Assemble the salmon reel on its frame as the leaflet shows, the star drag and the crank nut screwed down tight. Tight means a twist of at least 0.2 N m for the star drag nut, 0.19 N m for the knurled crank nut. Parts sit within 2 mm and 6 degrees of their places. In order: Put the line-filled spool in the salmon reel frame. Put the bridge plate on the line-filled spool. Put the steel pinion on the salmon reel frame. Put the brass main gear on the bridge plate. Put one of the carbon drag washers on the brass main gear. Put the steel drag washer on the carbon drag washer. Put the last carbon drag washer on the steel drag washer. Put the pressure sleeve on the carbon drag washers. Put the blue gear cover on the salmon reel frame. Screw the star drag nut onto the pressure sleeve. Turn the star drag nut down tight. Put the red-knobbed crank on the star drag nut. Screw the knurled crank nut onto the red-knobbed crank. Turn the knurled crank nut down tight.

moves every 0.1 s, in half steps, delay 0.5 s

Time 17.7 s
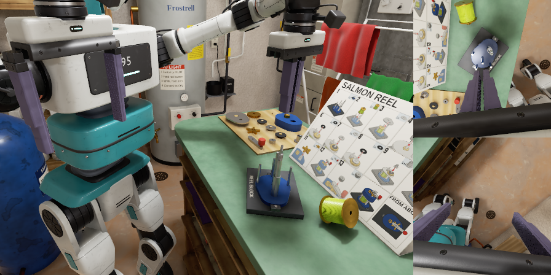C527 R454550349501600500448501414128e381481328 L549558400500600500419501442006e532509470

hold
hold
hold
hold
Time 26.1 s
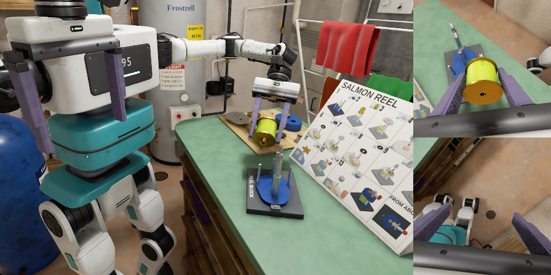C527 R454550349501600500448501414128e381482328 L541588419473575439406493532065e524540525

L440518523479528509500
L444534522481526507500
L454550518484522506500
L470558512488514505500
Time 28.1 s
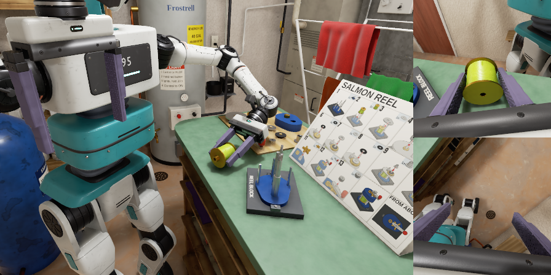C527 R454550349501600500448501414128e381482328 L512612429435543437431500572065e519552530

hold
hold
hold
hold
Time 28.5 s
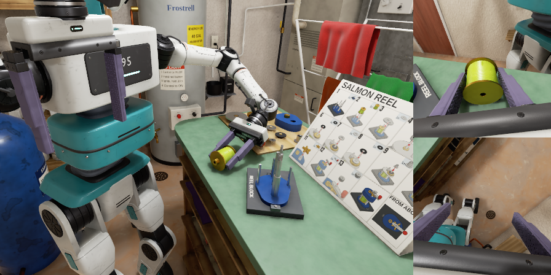C527 R454550349501600500448501414128e381482328 L512614429435543437431500572065e520553529

hold
hold
hold
L499500502501500498500
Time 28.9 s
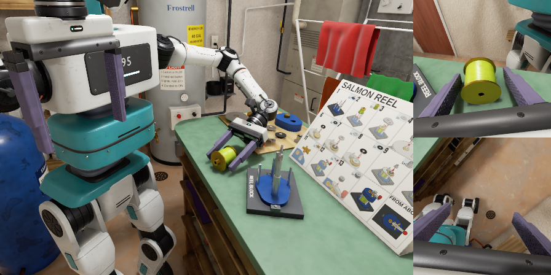C527 R454550349501600500448501414128e381482328 L512614429435543437431500572086e520553529

L501500502505500495500
L502500501511500491500
L502502501517500482500
L501502502523500477500
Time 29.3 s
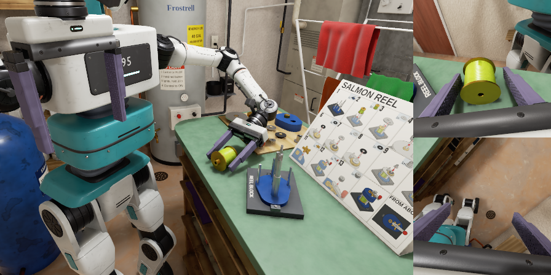C527 R454550349501600500448501414128e381482328 L512614429435543437431500572086e520553529

L503502503523500475500
L505502504524502473500
L505502504526502474500
L505502505526500474500e511480489
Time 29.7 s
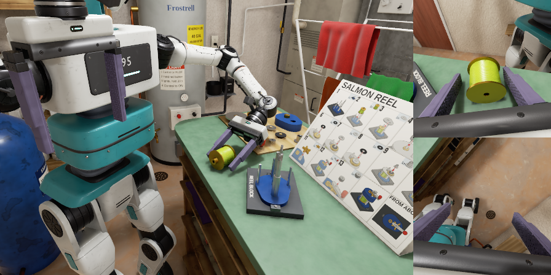C527 R454550349501600500448501414128e381482328 L512614429438550440431500572086e520552530

L507502506526500474500
L505500505524500473500
L505500505524500473500
L505500505526500474500
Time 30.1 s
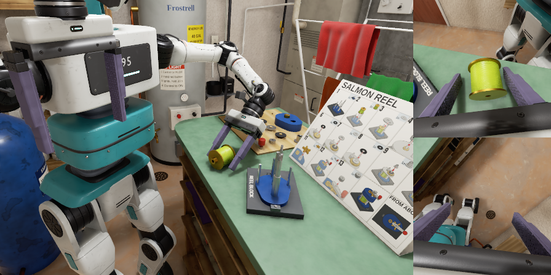C527 R454550349501600500448500414128e381482328 L513615430449571452431500572086e520548530

L505500504525500476500
L505500504525500476500
L505500505526500474500
L505500505526500474500e531484440
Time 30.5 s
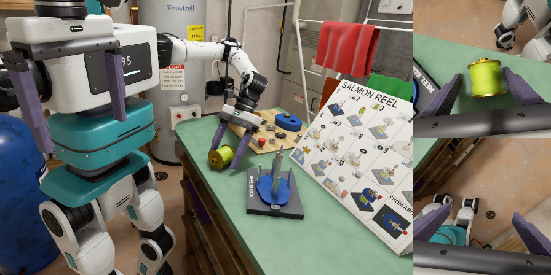C527 R454550349500600500448500414128e381481328 L514615431466588467431500572086e523544527

L505500504526500474500
L503498503526500474500
L503498503526500474500
L503500505526500474500
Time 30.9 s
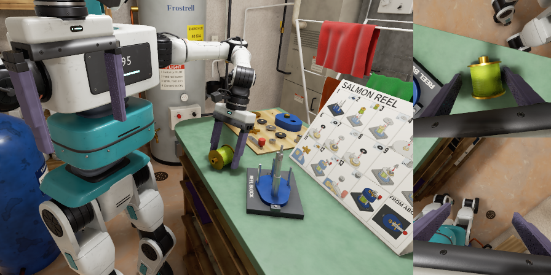C527 R454550349501600500448500414128e381481328 L516615432481597482431500572086e528543519

L503498503526500474500
L503498503524500473500
L503496503523500475500e502474407
Re500500500 L503496503523502475500e497464406
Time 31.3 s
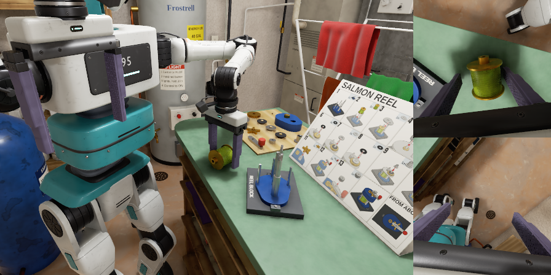C527 R454550349501600500448500414128e381481328 L517615433504600504431500572086e535540504

L501496502520502481500e492470421
L501496502514500487500
L502496501506500493500
hold
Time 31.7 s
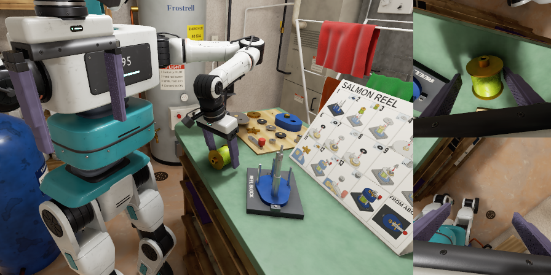C527 R454550349501600500448500414128e381481328 L517615434524594523431500572086e538538485

hold
L500500500500500500460
L498500499500500500460
L500500500500500500460
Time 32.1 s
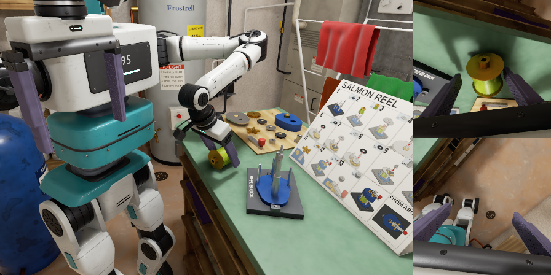C527 R454550349501600500448500414128e381481328 L518613434536587534431500572086e537532469

L500500500
L500500500500500500462
hold
L500498500
L500490500499500502500e499480504
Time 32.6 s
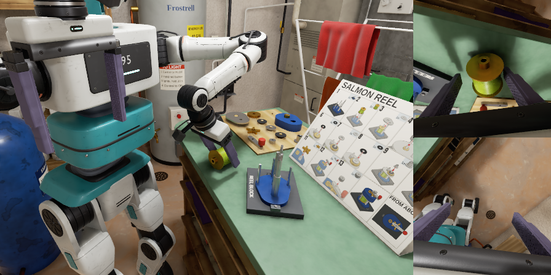C527 R454550349501600500448501414128e381481328 L518614434536587534431500572086e537532468

L499480502496500505500e497468512
L498480499488500513500
L499484498480500521500
L498492499477498525500
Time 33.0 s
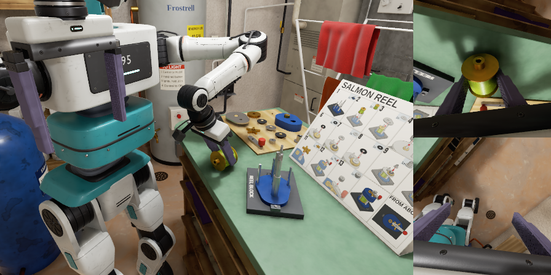C527 R454550349501600500448501414128e381481328 L518614434536587534431500572054e537532468

L498494499477498525500
L499494498477500525500
L497492497475500524500
L496492499475500524500
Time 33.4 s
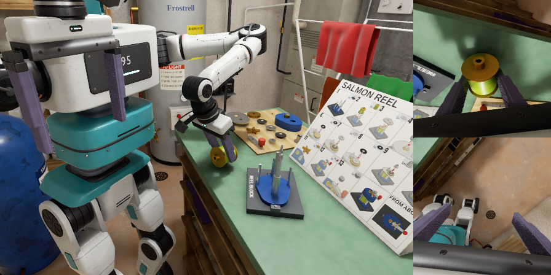C527 R454550349501600500448501414128e381481328 L518610434530591529431500573054e537528473

L498494499476500527500
L499496498476500527500
L497496497475500524500
L497496497475500524500
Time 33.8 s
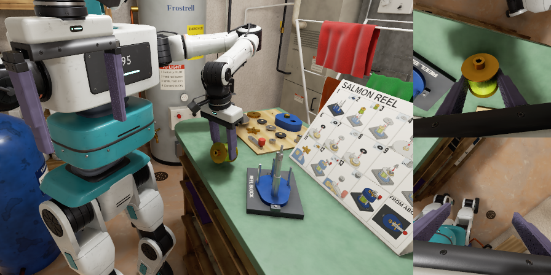C527 R454550349501600500448501414128e381481328 L517609434514598514431500572054e537529493

L499498498476500527500
L499500498476500527500
L497502497475500524500
L497504497475500524500
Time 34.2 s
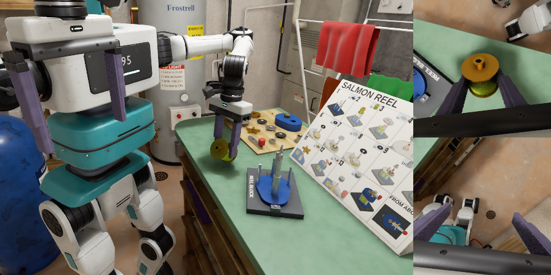C527 R454550349501600500448501414128e381481328 L517608434491599492431500572054e532533511

L499504498477500525500
L498506499477498525500
L496508499474498526500
L499506498474500526500
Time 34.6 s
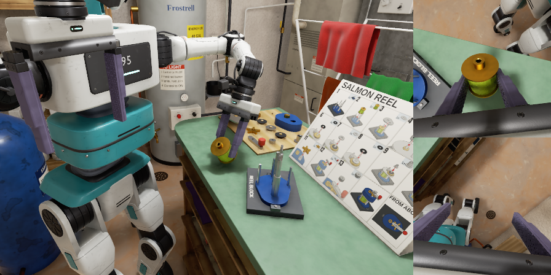C527 R454550349501600500448501414128e381481328 L516608433474594476431499572054e526538523

L501506498477500525500
L498506499477500525500
L498506499477500523500
L500504500483500518500
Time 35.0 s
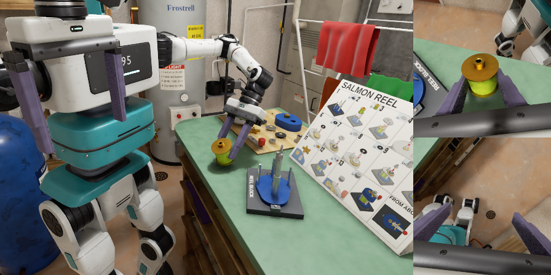C527 R454550349501600500448501414128e381481328 L515609432456579457430500572054e521541530

L500502500488500513500
hold
L500500500498500501500
hold
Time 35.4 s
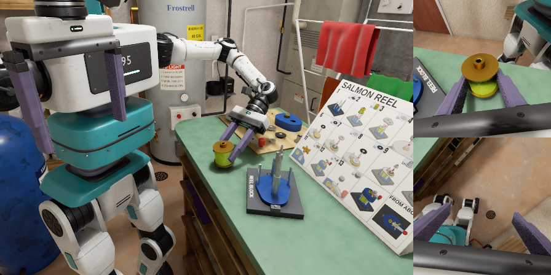C527 R454550349501600500448501414128e381481328 L515611432442560444431500572054e519545532

hold
L500502500
L498506499
L498510499
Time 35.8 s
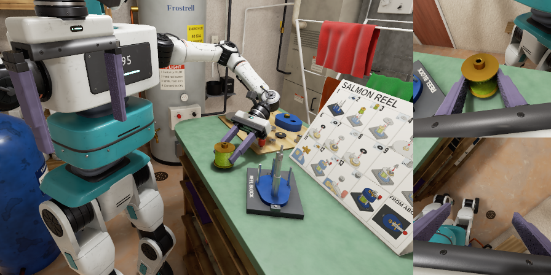C527 R454550349501600500448501414128e381481328 L515611432438550440430500572054e520548531

L500512500
L502512501
L499510502
hold
L500500500
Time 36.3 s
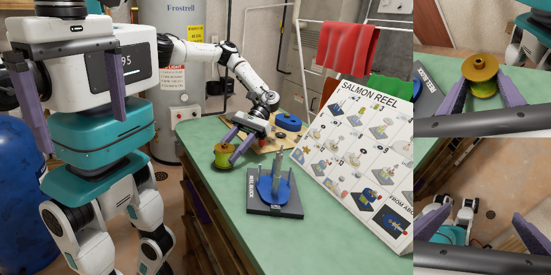C527 R454550349501600500448501414128e381481328 L515612432438550440430500572054e520548530

hold
hold
L500500500500500500532
hold
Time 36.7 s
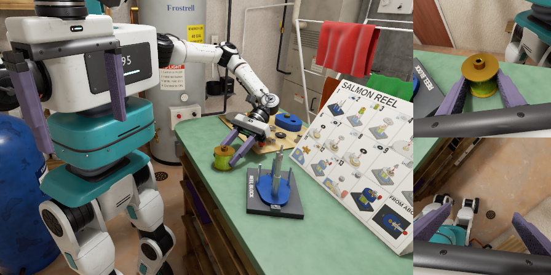C527 R454550349501600500448501414128e381481328 L515615432438550440430500572054e520549530

hold
hold
hold
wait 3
L500498500
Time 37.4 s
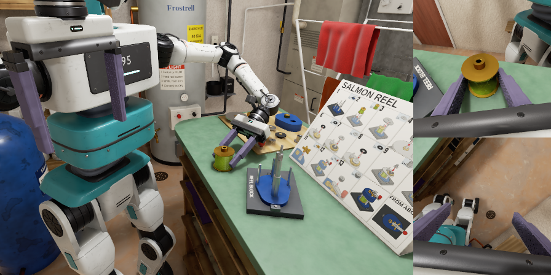C527 R454550349501600500448501414128e381481328 L515615432438550440430500572073e520549530

L503490503501500498500
L507482506504502495500
L503482505512502487500
L500482500520502479500e498474508
L499484498524502473500e501472502
L498484499526502474500e505476497
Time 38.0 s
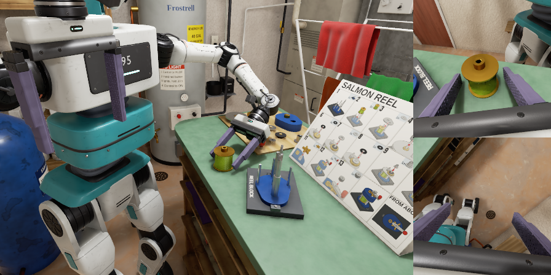C527 R454550349501600500448501414128e381481328 L515614432438550440430500572086e520549530

L500482500524502473500
L500482500524504473500
L500482500524504473500
L500482500524502473500
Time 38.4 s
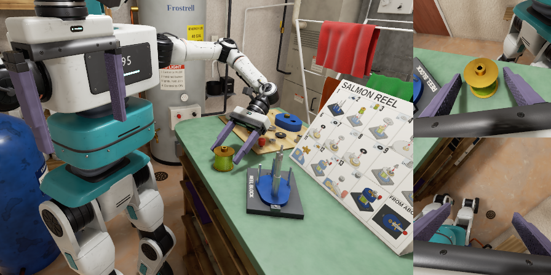C527 R454550349501600500448501414128e381481328 L516611433443561445431501573086e519545531

L502482501524502473500
L502480501524502473500
L499480502525502476500
L499480502526502474500
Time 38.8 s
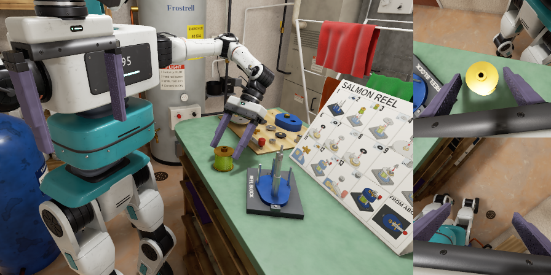C527 R454550349501600500448501414128e381481328 L516607433457580460433501574086e521540530

L502478501524502473500
L502478501521502475500e524464444
L502482501518502480500e518466451
L502488501512502487500
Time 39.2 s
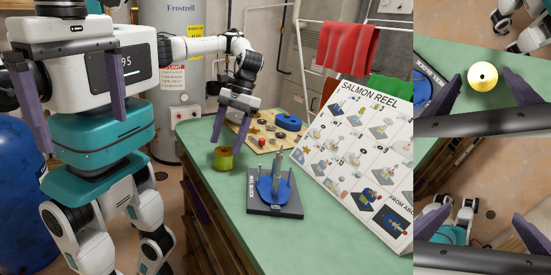C527 R454550349501600500448500414128e381481328 L516602433477595478434501575086e525536524

L502494501506502493500
hold
hold
L498508499500500500460
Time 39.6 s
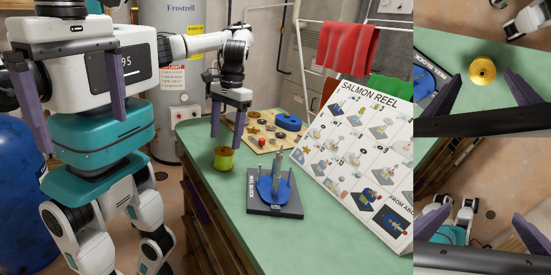C527 R454550349501600500448500414128e381481328 L516598433495600495435501576086e531529512

L498518499502500501460
L498528499501500502460
L500534500
L499530502498500499472
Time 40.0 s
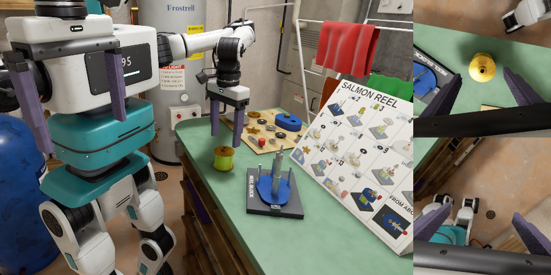C527 R454550349501600500448500414128e381481328 L517596433500600500436500577086e533526507

L500522500
hold
L500504500
hold
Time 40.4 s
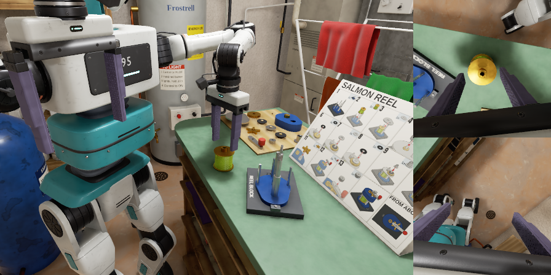C527 R454550349501600500448501414128e381481328 L516601433499600501436499577061e533528506

hold
hold
hold
L500498500500500500464
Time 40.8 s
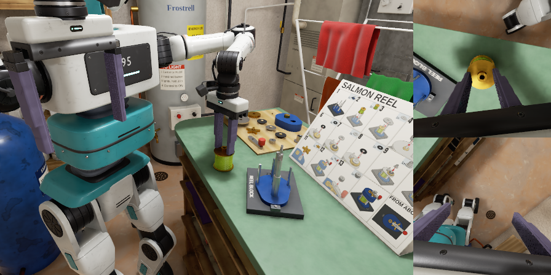C527 R454550349501600500448501414128e381482328 L516605433500600500436500577044e534530506

hold
L500500500
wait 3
L500496500
L500484500
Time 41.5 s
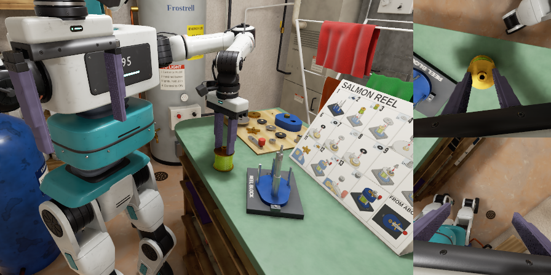C527 R454550349501600500448501414128e381482328 L516605433500600500436500577032e534530506

L502464499
L505442497
L509422490e496462493
L515414481e496454482
L526412474
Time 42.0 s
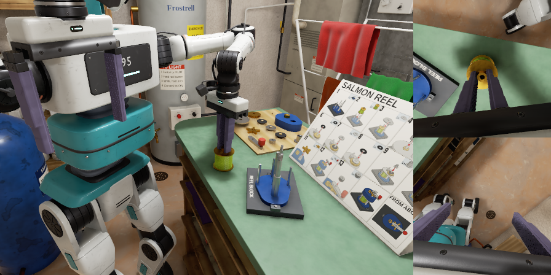C527 R454550349501600500448501414128e381482328 L516605433500600500436500577019e534530506

L534414466
L538414461
L541414457
L546420454501500498500
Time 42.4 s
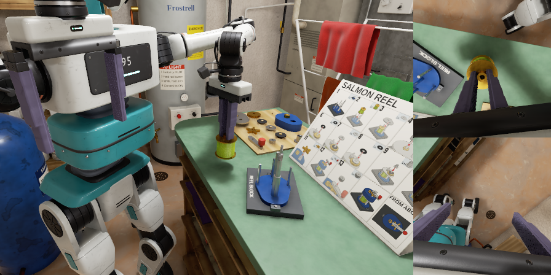C527 R454550349501600500448500414128e381481328 L518590432500600500436500577019e533525506

L552428448
L558444441
L565464435e497478429
L566482433e495486428
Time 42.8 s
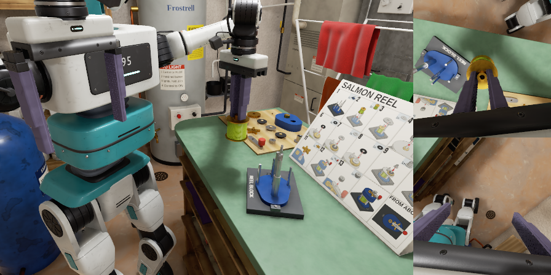C527 R454550349501600500448500414128e381481328 L525571424499600500436499577019e533517499

L560494440e496496432
L545506456e497504451
L525516478e499506479
L508518492
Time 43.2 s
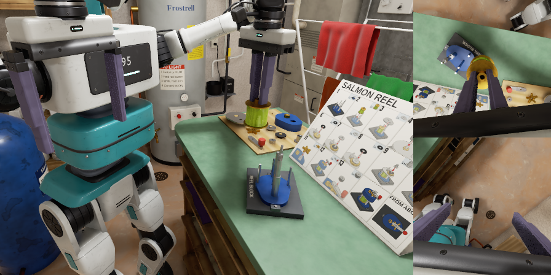C527 R454550349501600500448500414128e381481328 L537557412499600501436499577019e533510486

hold
hold
hold
L500510500
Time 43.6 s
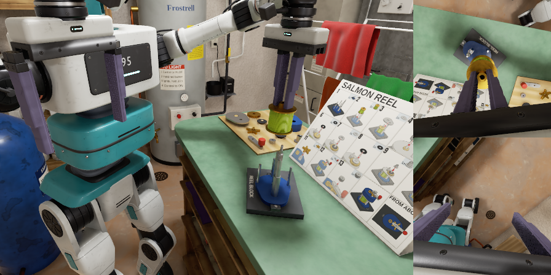C527 R454550349501600500448500414128e381481328 L548556401499600501436499577019e532509472

L500524500
L500542500
L500552500
L502550501
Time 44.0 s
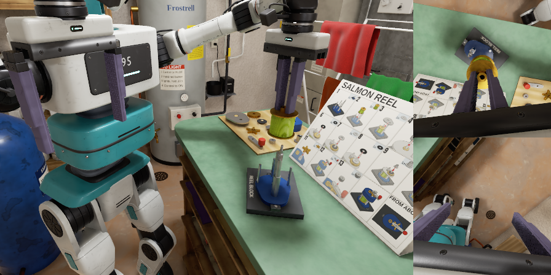C527 R454550349501600500448501414128e381481328 L549558400500600500436500577019e532510471

L500538500
L498530501
L500526500
L500536500
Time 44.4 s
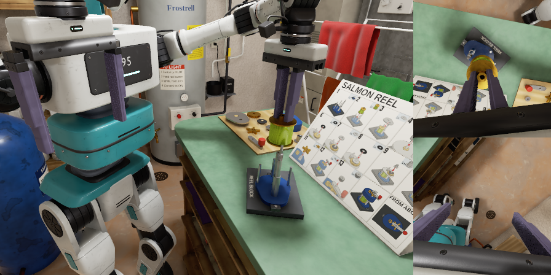C527 R454550349501600500448501414128e381481328 L549565400500600500436500577019e533512472

L500546500
L500552500
L500554500
L500554500
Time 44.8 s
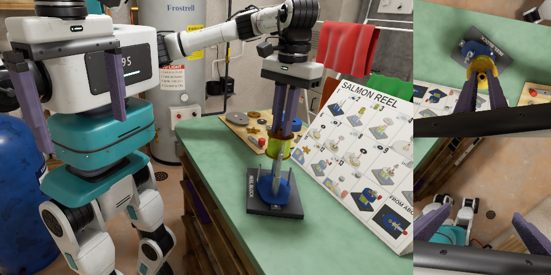C527 R454550349501600500448501414128e381481328 L549573400500600500436500577019e535517473

L500552500
L498544499
L500534500
L500524500
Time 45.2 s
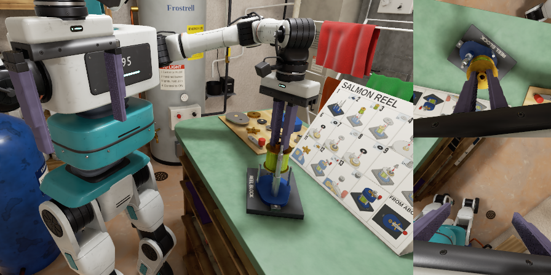C527 R454550349501600500448501414128e381481328 L549583400500600500436500577019e536521474

L500514500
L500506500
hold
hold
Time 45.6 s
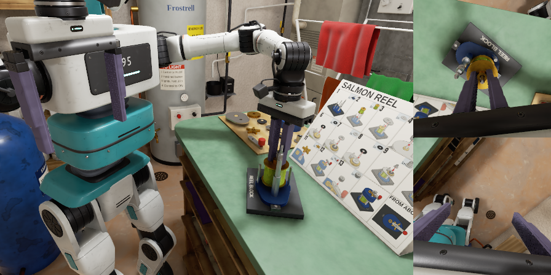C527 R454550349501600500448501414128e381481328 L549595400500600500436500577019e537527474

L500500500
hold
hold
hold
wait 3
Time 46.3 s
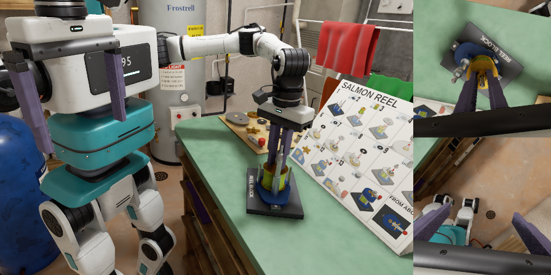C527 R454550349501600500448501414128e381481328 L549598400500600500436500577019e537528475

hold
L500500500500500500540
L500500500500500500540
L500500500500500500540
L500500500500500500540
L500500500500500500540
L500500500500500500540
L500500500500500500527
hold
L500498500
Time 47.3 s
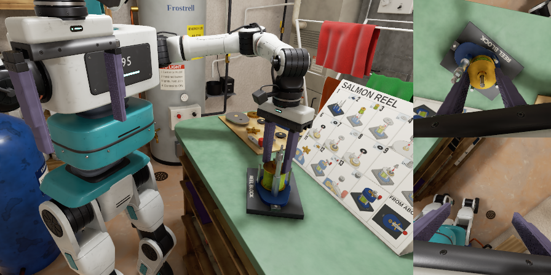C527 R454550349501600500448501414128e381481328 L549598400500600500436500577060e537528475

L500490500
L500476500
L500452500
L500432500
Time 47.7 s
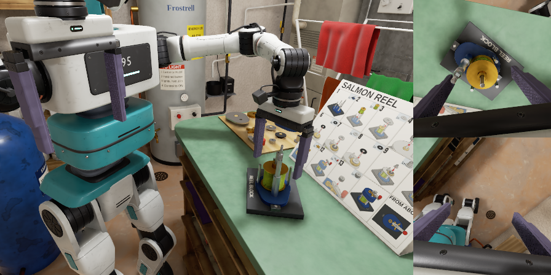C527 R454550349501600500448501414128e381481328 L549598400500600500436500577118e537528475

L500420500
L498418506
L497428526500492500500
L495446550500484500500
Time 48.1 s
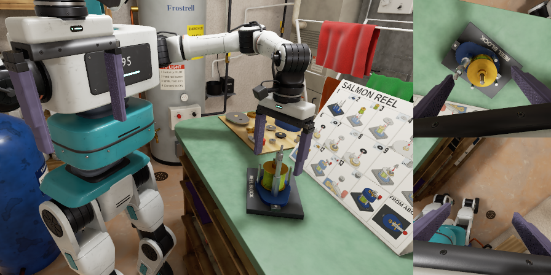C527 R454550349501600500448501414128e381481328 L549594400500600500436500577118e537527475

L491474578500478500500
L488498596501474502500
L488508605501470502500
L488510605502470501500e480506602
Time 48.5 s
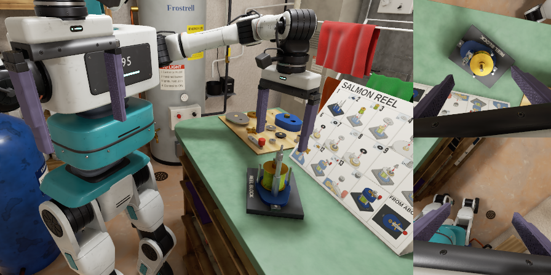C527 R454550349501600500448501414128e381481328 L549579401500600500436500577118e536520475

L488512605502470501500
L488516605501470502500
L488522605501470502500
L489524603502470501500
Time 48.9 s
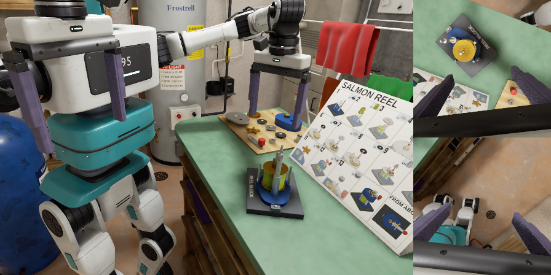C527 R454550349501600500448501414128e381482328 L546572419500600500423500564118e535518490

L489526603502470501500
L489530601502472501500
L489534601501472502500
L488534598501472502500
